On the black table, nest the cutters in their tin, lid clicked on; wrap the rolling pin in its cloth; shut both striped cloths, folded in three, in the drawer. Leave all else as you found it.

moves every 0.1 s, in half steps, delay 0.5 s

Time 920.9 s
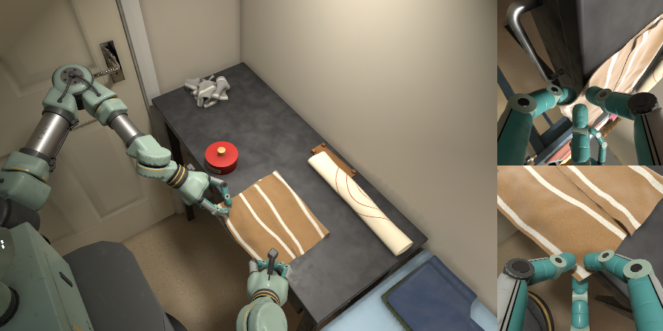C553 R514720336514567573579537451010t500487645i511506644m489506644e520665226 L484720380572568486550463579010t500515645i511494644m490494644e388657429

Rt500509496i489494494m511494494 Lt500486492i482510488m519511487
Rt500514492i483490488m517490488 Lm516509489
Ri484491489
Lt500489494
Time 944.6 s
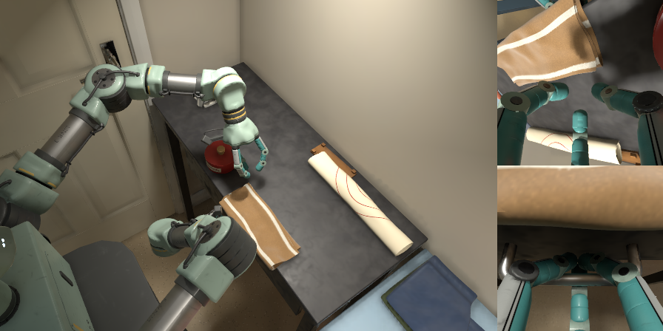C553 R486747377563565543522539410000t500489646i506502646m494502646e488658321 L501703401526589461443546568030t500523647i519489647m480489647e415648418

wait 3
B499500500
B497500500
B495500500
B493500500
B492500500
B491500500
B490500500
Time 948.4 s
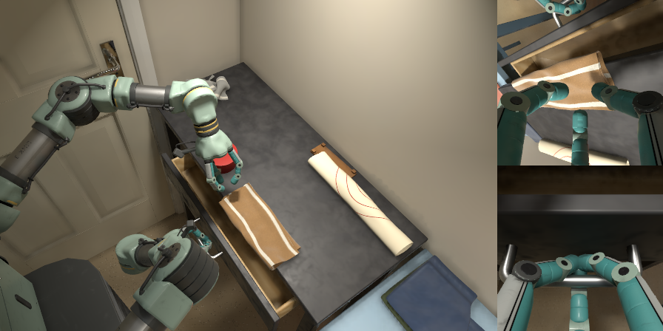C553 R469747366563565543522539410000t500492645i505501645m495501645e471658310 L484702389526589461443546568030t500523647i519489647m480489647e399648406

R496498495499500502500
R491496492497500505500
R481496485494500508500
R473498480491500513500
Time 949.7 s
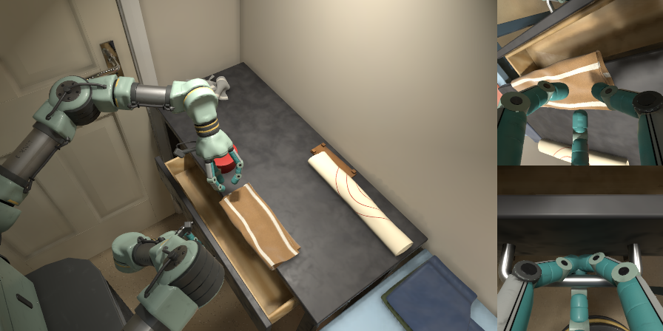C553 R464747362556573539518535408000t500492645i505501645m495501645e473657308 L484703389526589461443546568030t500523647i519489647m480489647e399648406

R460498469488500514500
R464498471490500512500
R464498474492498512500
R464500474492498512500
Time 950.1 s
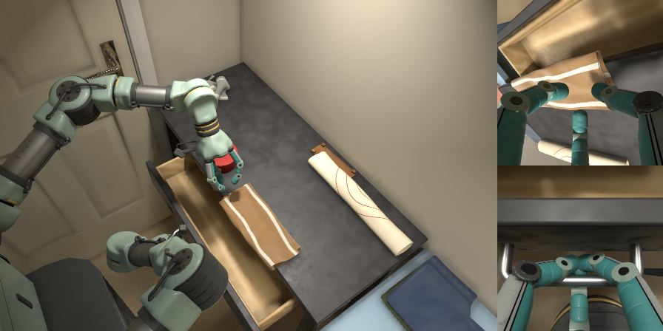C553 R458747358549580534515531406000t500492645i505501645m495501645e475657306 L484703389526589461443546568030t500523647i519489647m480489647e399648406

R466500475493498510500
R468500476493500510500
R471498478494500508500
R476498482496500507500
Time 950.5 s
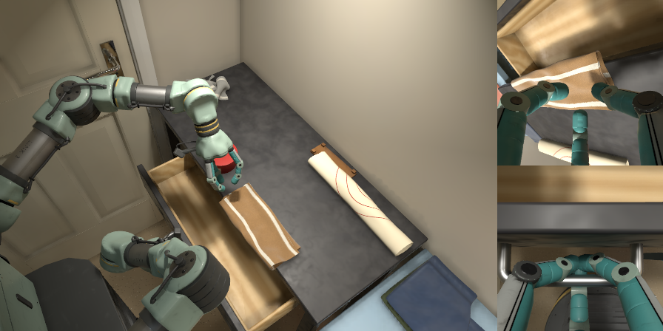C553 R451747353541587528512526404000t500492645i505501645m495501645e476657306 L484703390526589461443546568030t500523647i519489647m480489647e399648406

R481498485497500505500
hold
hold
hold
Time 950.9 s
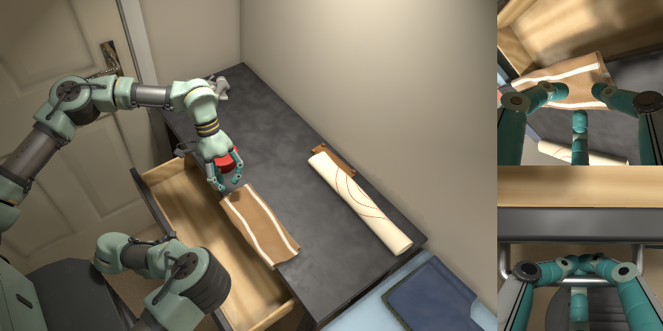C553 R446748350536590525512523403000t500492645i505501645m495501645e476658305 L484703389526589461443546568030t500523647i519489647m480489647e399648406

hold
hold
Rt500517490i477489482m523488482
Rt500521487i473486477m527486477
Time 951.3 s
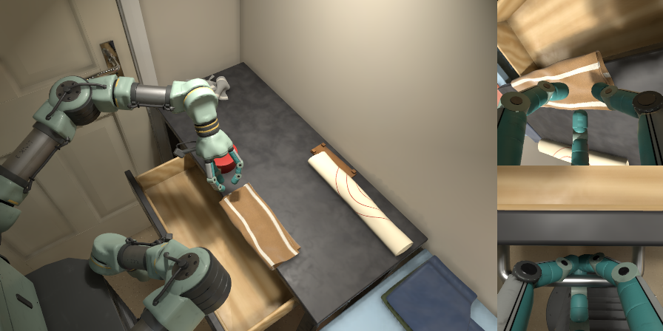C553 R443748348533591524511521403000t500492645i505501645m495501645e476659305 L484703389526589461443546568030t500523647i519489647m480489647e399648406

R499500497t500519488i475488479m524487479
Rt500511494i486494490m514494490
Rt500498500i502503499m498503499
Rt500494502i507506502m492506502
Rt500493502
R499498497t500494502
Rt500493501i505503501m496503501
Rt500497500i503502500m497502500
hold
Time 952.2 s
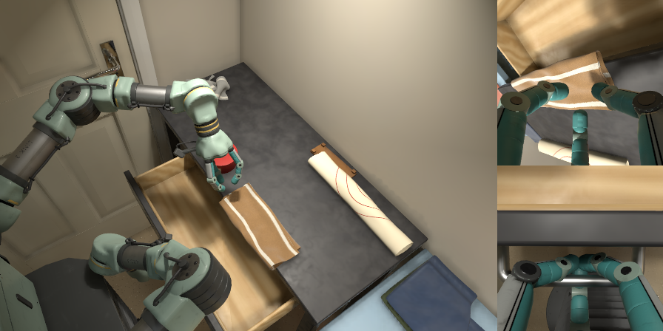C553 R442748347533592523511521403000t500490645i507503645m494503645e476659305 L484703389526589461443546568030t500523647i519489647m480489647e399648406

Rt500501500
Rt500498500i503502500m497502500
hold
Rm498501500
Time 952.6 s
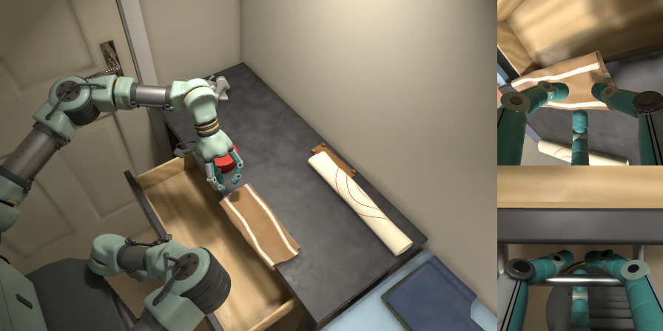C553 R442748347533592523511521403017t500482647i513508647m487508647e476659306 L484703390526589461443546568030t500523647i519489647m480489647e399648406

hold
Rt500497500i503502500m497501500
R498498496
Ri502501500
Rm499501500
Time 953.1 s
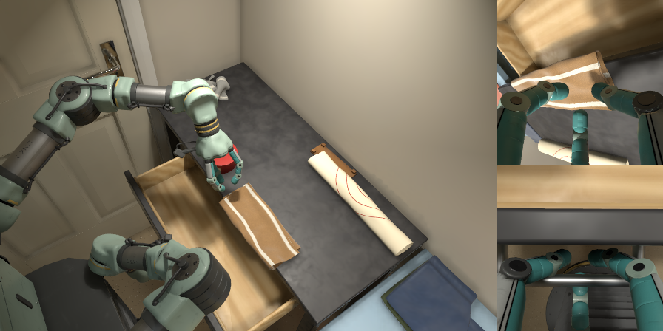C553 R442748347533592523511521403024t500480647i517510647m483510647e476659306 L484703389526589461443546568030t500523647i519489647m480489647e399648406

Rt500497500i503501500m497502500
hold
hold
Ri501501500
R498496499t500498500i502502500m498501500
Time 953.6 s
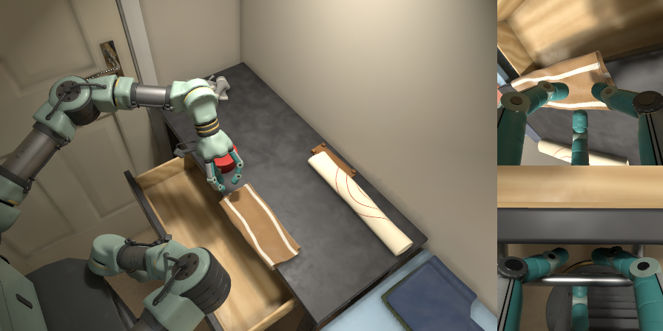C553 R442748347533592523511521403029t500477647i519511647m481511647e476659306 L484703389526589461443546568030t500523647i519489647m480489647e399648406

R497494498
R496488495m498501500
R491478492
R491468489 L498498496501500498500t500501500i501500500
R489458488 L496498495502502497500
R491450489 L496498492507506493500t500502500i502499500m498499500
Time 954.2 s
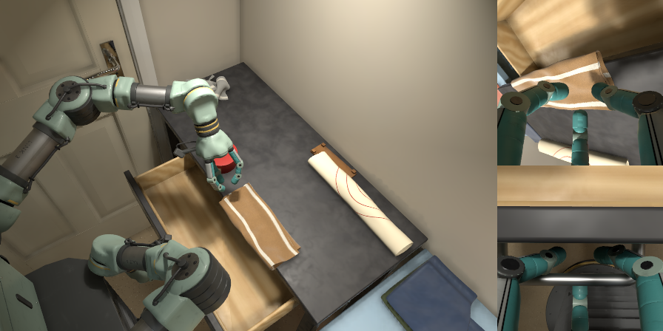C553 R442748347533592523511521403036t500474647i522513647m477513647e476659306 L484703389526589461443546568030t500523647i519489647m480489647e399648406

R497440491 L492498490512512489500
R501432491 L490498486515516484500t500503500i503498500m497498500
R506424492 L488498485518520481500t500502500
R507420493 L487498484519520479500t500503500i503498500m497498500
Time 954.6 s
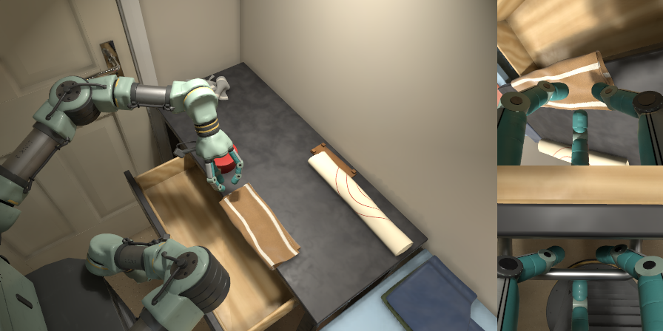C553 R441746346533592523511521403039t500473647i524514647m476514647e476657306 L484703389526589461443546568030t500523647i520489647m480489647e399648406

R509418494 L486498486520522477500i502499500m498499500
R514420493t500499500i501500500 L486500486522522478500t500503500i503499500m497498500
R523428491501496498500 L486500486522522478500i502499500m498499500
R541442489504492498500t500497500i502501500m498501500 L487500484522522478500t500503500i503498500m497498500
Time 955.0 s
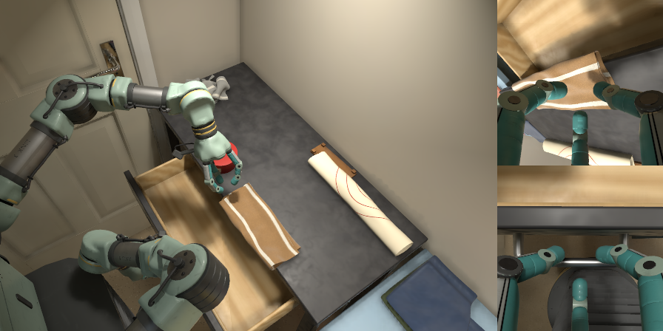C553 R440738345533591523511521403040t500473647i524514647m476514647e476651304 L484703389528589464449546573034t500525647i522488647m478488647e396648408

R562456483507486497500 L487500484520520477500m498499500
R577468481508482496500t500497500i503502500m497502500 L487500484520520477500t500503500i503498500m497498500
R586476478509480494500 L487500484520520477500m498499500
R591480479510480492500t500497500i503502500m497502500 L487500484520522477500t500503500i503498500m497498500
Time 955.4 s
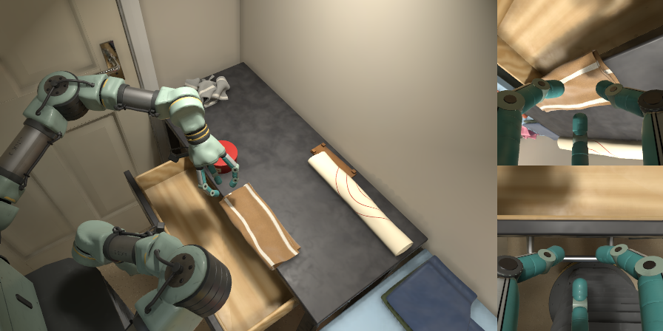C553 R442726344533591523511521403040t500472647i524514647m476514647e477643299 L482703387535589470462543582041t500528647i525486647m475486647e391647410

R592482477512478493500 L486502486522522478500i502499500m498499500
R593482475512478493500t500497500i503501500m497502500 L486502486522522478500t500503500i502499500m497498500
R593482475512478493500 L486500486522522478500i502499500m498499500
R593482475512478493500t500497500i503501500m498502500 L487502484522522478500t500503500i502499500m498499500
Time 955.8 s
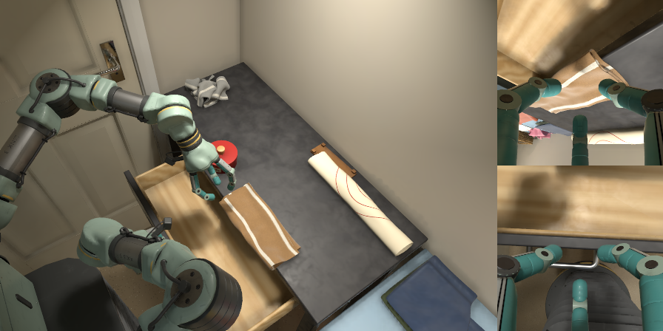C553 R449718343533590527516523404045t500469647i526515647m474515647e483637290 L480704386542587475477537590047t500532647i528484647m473484647e386647412

R595480476512478493500e540510389 L489504483522522478500i502499500
R591482479512478493500t500497500i502502500m498501500 L492510483526522479500
R589484482510480492500 L499518483529522481500
R583492487510482492500 L506528480535522483500
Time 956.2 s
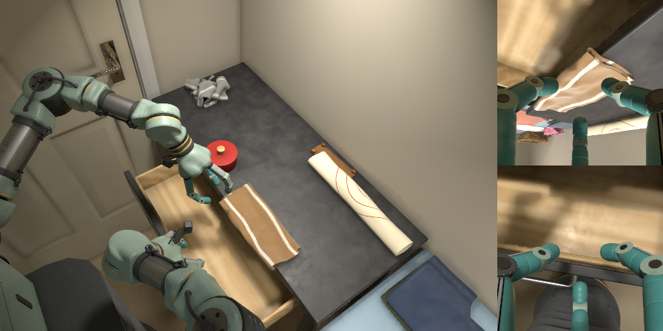C553 R463716340532588536528527408051t500466647i529517647m471517647e491636275 L478704384549585480491528595054t500535647i530483647m470482647e381648414

R576502497511484491500 L513534480539522485500
R568510506511486491500 L517538478542522484500e535500490
R562516512512486489500 L517540478542522484500e542502487
R559518515510486488500 L517540478542522484500
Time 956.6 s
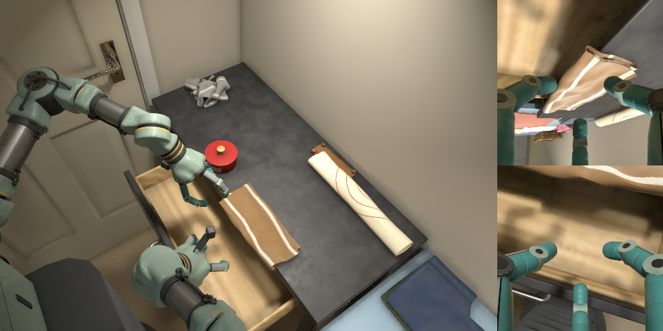C553 R475714338530585543538531413057t500464647i532518647m469518647e498638259 L477705382556581483503519598058t500537647i532482647m468482647e378649415

R557518516510486488500 L517540478542522484500
R556518518510488488500 L515536481538520487500
R556520518512488489500 L512528482531516489500
R549518516511490491500 L508518488523510491500
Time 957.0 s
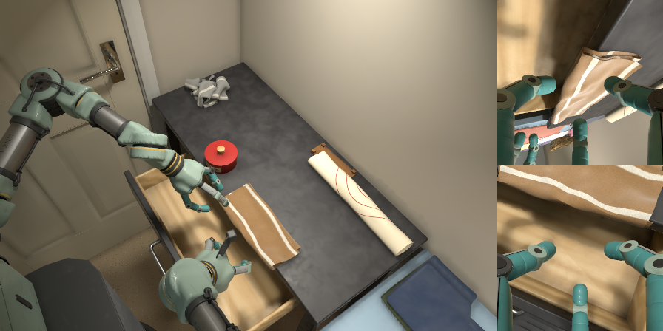C553 R489713337529580552548534419060t500462647i532519647m468519647e501641247 L479710380562578492517497599059t500538647i533481647m468481647e380649414

R542514513508490491500
R526508508 L501504496507502497500
R514502504503496495500
L498498499
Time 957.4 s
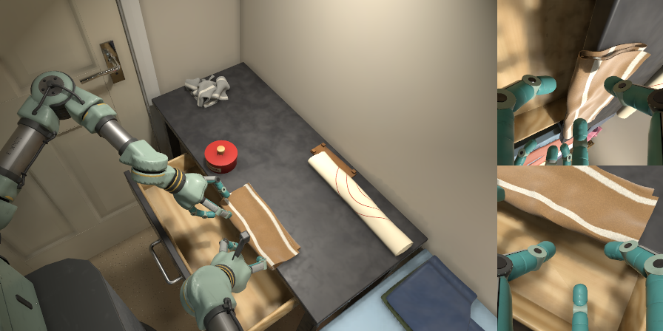C553 R498716340530576558556535425060t500462647i532519647m468519647e504647243 L482716377567574501527475593059t500538647i533481647m468481647e386650413

hold
hold
hold
hold
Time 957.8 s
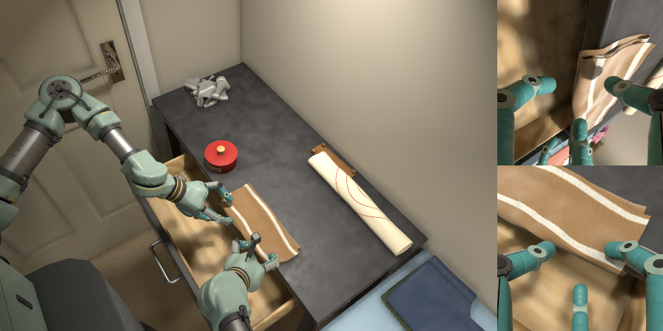C553 R505718342530572563562536430060t500462647i532519647m468519647e505652241 L483719376570571505530465589059t500538647i533481647m468481647e389652412

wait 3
R499498502t500499500i501501500m498501500 L500498500t500502500i501499500m498499500
R501496503t500497500i503501500m497502500 L503498499t500503500i503498500m497498500
R502496504i503502500m497502500 L504498501t500504500m496498500
R504496505 L507500500i503498500
R506496506t500496500i504502500m497502500e499496509 L509500501t500504500i503498500m496498500
R506496509e499494509 L512500501i503498500
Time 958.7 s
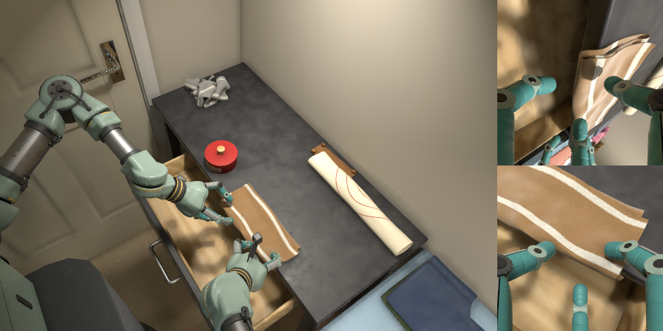C553 R506719343531571564562536430060t500462647i532519647m468519647e505653241 L483719376570571505530465589059t500538647i533481647m468481647e389652412

R506496509t500495500i504502500m495502500 L512500501t500504500i504498500m496498500
R506496509t500497500m497501500 L511500502t500503500m497498500
R506496509t500496500i504502500m496502500 L511500502t500504500i504498500m496498500
R509496508 L512500503m497498500
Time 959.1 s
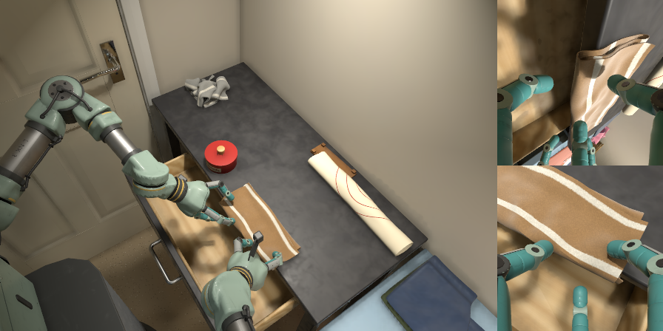C553 R507719343531571564562536430066t500459647i535521647m465521647e505653241 L484719376570571505530465589067t500542647i536479647m464480647e389652412

R514496512t500497500m497502500 L516498505t500503500e513498494
R519496515 L519498510e514496493
R524498518 L523498515t500501500i501499500
R525498517t500501500m501500500 L525498517t500499500i499501500m501501500
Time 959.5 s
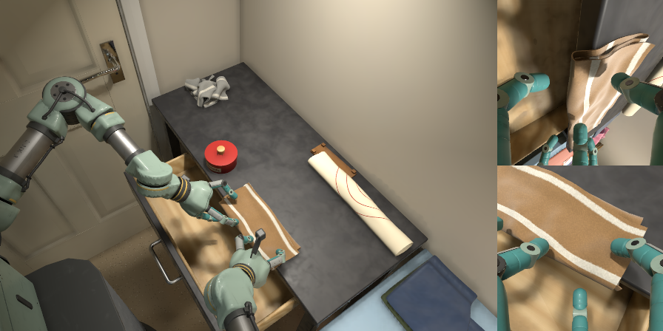C553 R508718345531571564562536430075t500454647i539523647m461522647e505652243 L486720377570571505530465589075t500546647i539477647m460477647e391653412

R523496515 L523496515i499500500m501500500
R519494510t500504500i498499500m503498500 L518492512t500496500i498501500m503501500
R510492507t500506499i492496499m507496499 L509490508t500495499i494503499m506503499
R503492499t500503500i497498500m503498500 L501488503t500497500i497502500m503502500
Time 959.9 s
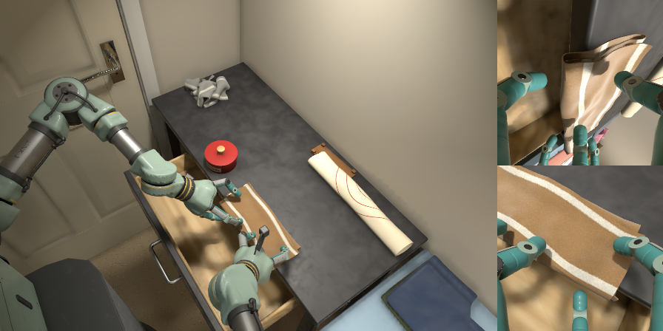C553 R510718347531571564562536430081t500451647i542524647m458524647e505652244 L489720378570571505530465589081t500549647i541476647m458476647e392652411

R498490496t500506499i494496499m506496499 L496486499t500497500i496503500m504503500
R497490493t500506499i494496499m508496499 L492486497t500492499i491506498m509506498
R496490492i494497499 L492484497t500499500i498501500m502501500
R497488493 L491486499t500494499i492504499m507504499
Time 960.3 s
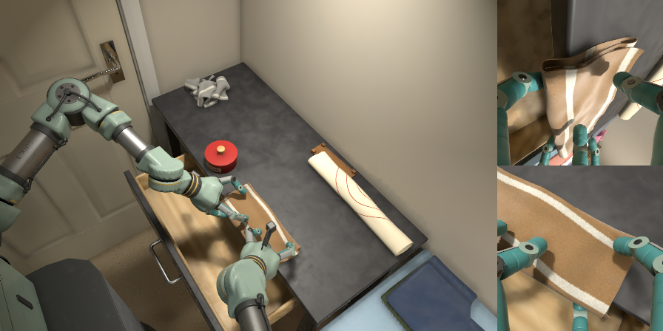C553 R514718349530571564562536430079t500452647i541524647m459524647e505652246 L492720380570571505530465589079t500547647i541476647m459476647e394652410

R497488493t500505500i495497499m508496499 L493486500t500499501i501499501m499499501
R496488495t500505500i495497499 L493488500t500496499i495503499m505503499
R496490495t500505500m507497499 L494488498t500498501i500500501m500500501
R498490496t500505500i496498500m508497499 L494488498t500497500i496502500m504502500
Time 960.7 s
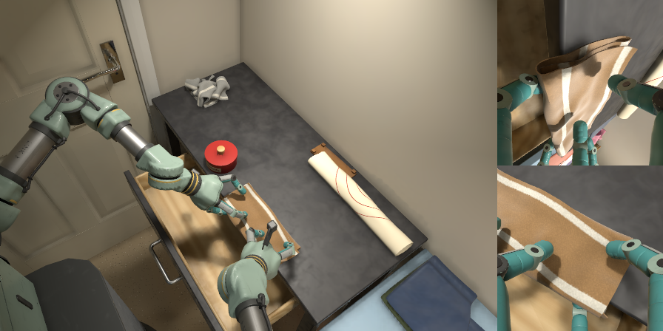C553 R514717349530571564562536430065t500460646i534520646m464520646e505652245 L492718381570571505530465589065t500542646i535480646m465480646e393652410

R499490494i496498500m508497499 L494488498t500492499i491506498m509505498
R499490494t500504500i496498500m508497499 L494488498t500495500i497502500m503502500
Rt500504499i496498499m508497498 L496490499t500498500i498501500m502501500
R498494496t500505499i496497499m507497498 L497490501t500494499i494503499m506504499
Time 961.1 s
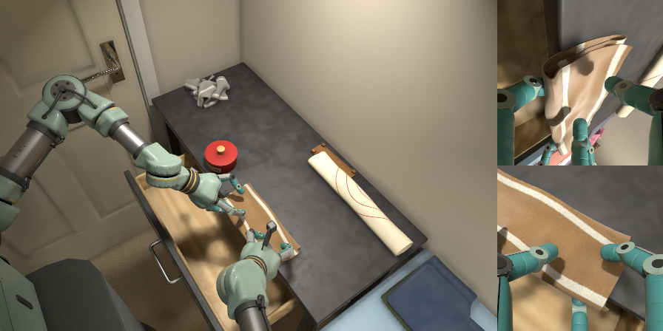C553 R514716348530571564562536430052t500466646i528516645m469517646e504651244 L491716381570571505530465589055t500537646i530483646m470483646e392650410

R502496497t500505499i495497499m506497498 L501494503t500499500i500500501m500500501
R506498499t500499501i500500501m500500501 L504496505t500495499i494503499m505503499
R509500501t500507498i491495497m509494497 L504498508t500499501i500500501m500500501
R509502504t500498501i502501502m497501502 L507500507t500499500i498501499m502501499e511498495
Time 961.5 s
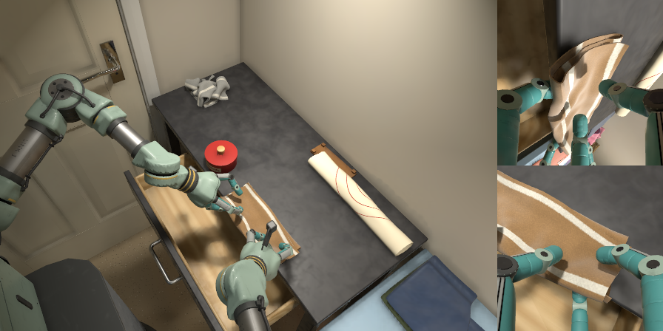C553 R514715347531571564562536430041t500471646i524514645m475514645e504650244 L491715381570571505530465589043t500531646i525486646m475486645e391650410

R509502504t500505499i494497498m506497498 L507500507t500495498i492505497m508504497
R508500503t500497502i505503503m495503503 L507500507t500499500i499500500m501500500
Rt500503500i496498499m504498499 Lt500495499i494503498m506503498
Rt500506498i492495497m508495497 Lt500501502i505498503m496498503
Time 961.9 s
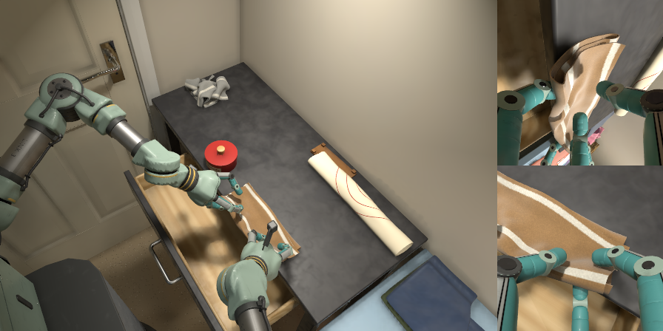C553 R514714347531571564562536430032t500474645i520512644m480512644e504650243 L491714381570571505530465589036t500527645i522487646m478487646e391649411

Rt500506498i492495497m508496497 Lt500498500i497502500m502502500
Rt500502500i497498500m503498500 Lt500502501i505498502m496498502
Rt500499501i502501502m498501502 Li503498501
Ri503502502
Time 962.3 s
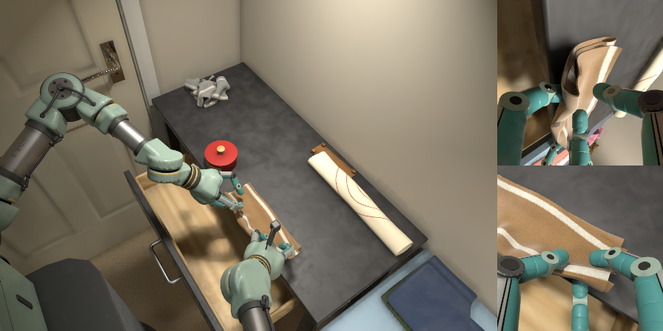C553 R516715348531571564562536430027t500477645i518511645m482510645e504650244 L492714383570571505530465589028t500525645i518490645m482489644e392649410

Rt500499501i503502502m498502502
Rt500499501m498501501
Rt500499501i502501501m498501501
hold
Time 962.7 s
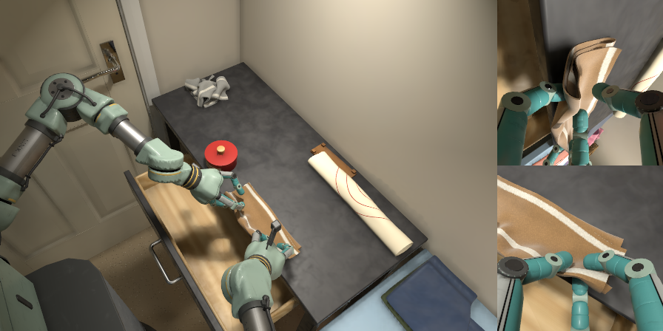C553 R516715348531571564562536430014t500482644i512507643m488507643e504651244 L492715383570571505530465589029t500524646i519489646m481489646e392649410

Rm499501501
Rt500499501
R498498499i501501501m499501501
Ri502501501m498501501 L497498498t500497499i495503498m505503498
R497500498 Lt500498500i497502500m502501500
Ri502501500m498501500 L494500498i497502499m503501499
R496502495i501500500m501500500 L494502498t500494498i493504497m507504497
Rt500504498i495497498m506497498 L494502498t500497501i498501501m502501501
R496502495t500509496i489494495m511493495 L494502498t500500501i499500500m500500501
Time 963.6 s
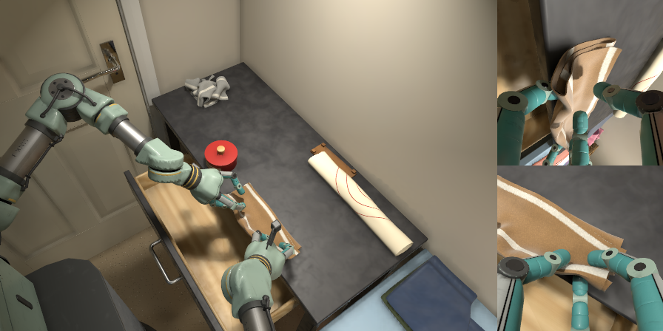C553 R516715348531571564562536430022t500479646i516509646m484509646e504651244 L492715383570571505530465589033t500525646i521488647m479488646e392649410

R496502495t500513494i483491491m516490491 L494500498t500496499i495503498m504503499
R494502494t500512495i485492492m515491491 L494502498t500496500i497502501m503502501
Ri489494494 L494502498i499501501
R494500494t500508497 L494502498t500498501i499501502m501501501
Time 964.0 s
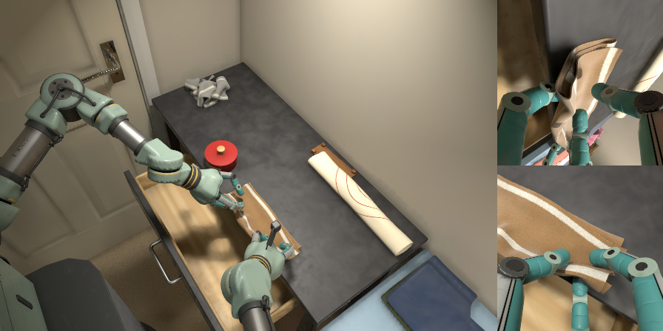C553 R516715348531571564562536430025t500479647i518510646m483510646e504651244 L492715383570571505530465589024t500522646i517490645m483490645e391649410

R496500495m512494494 L494500498t500496501i498501501m502501501
R496502495t500508496i489495494 L494500498t500498499i497502498m504502498
Rt500509496m512494493 Lt500493497i490506495m511506495
R498500496i488495494m513494493 Lt500498499i497502499m503502499
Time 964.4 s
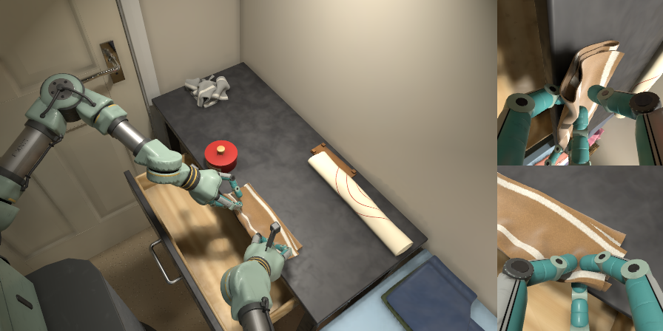C553 R516716347531571564562536430004t500488643i508503642m492504642e505651243 L491716383570571505530465589015t500517645i512493645m487493645e391650411

Lt500494498i492504497m507504497
Lt500490495i486508492m513506492
Rt500510495i487495493m514493492 L496498499t500487493i483510489m517508489
Li483510489
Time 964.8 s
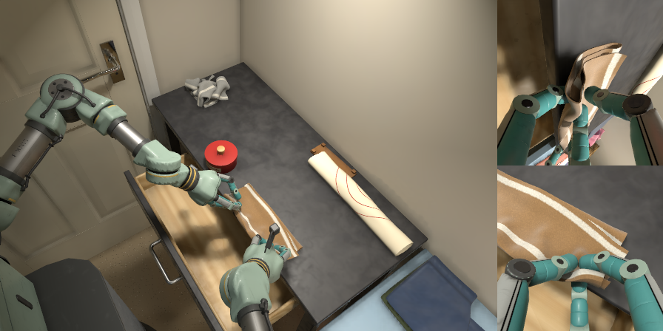C553 R515716347531571564562536430003t500488644i508503642m492503643e505652243 L491716383570571505530465589011t500514646i511493646m488494647e391650411

Lt500490495
Ri487494492 L498498499
hold
hold
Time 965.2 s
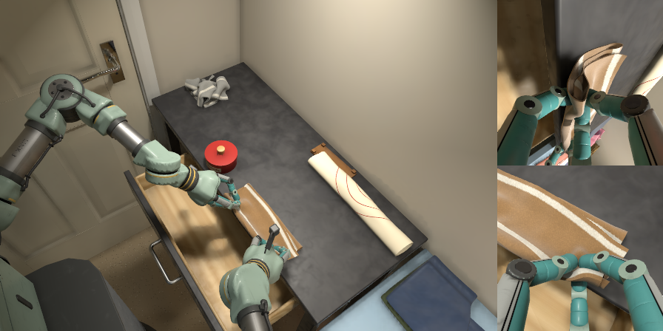C553 R515717347531571564562536430003t500488644i508503643m492503643e505652243 L491716383570571505530465589002t500508644i509495645m492499644e391650411

R495498497t500511494 L495498497
R490498493 L490498493
R483498486 L482496488
R476496482e499496490 L476496482
R469496477e500494486 L469496477
R466496475e500496486 L466496475
R464496474e500498486 L464496474
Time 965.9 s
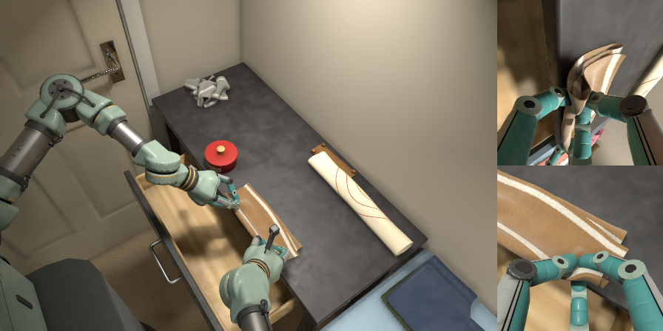C553 R515717347531571564562536430003t500488644i508502643m492503644e505652243 L490717383570571505530465589001t500508644i509494645m493499644e390650411

R464498471e500500486 L463496473
R463498473e501500484 L463498473
R463498473e501498484 L463498473
R463498473 L463498473
